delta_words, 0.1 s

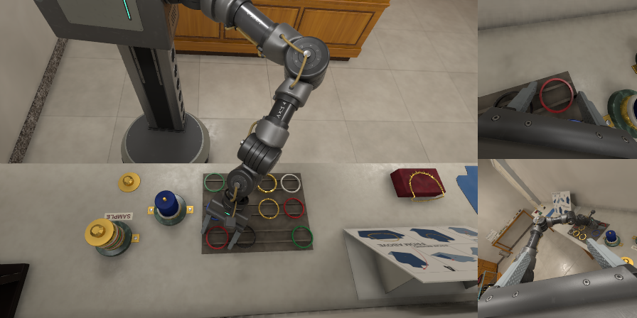R -287 251 476, 87 42 -26, -44 40 -81, 110. L 8 741 123, -29 79 -54, -88 0 47, 77. Base. Camera 765, 8 89 45, 100 -9 0

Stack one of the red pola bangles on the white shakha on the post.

R away 1 L down 3 tipaway 0 B500500500
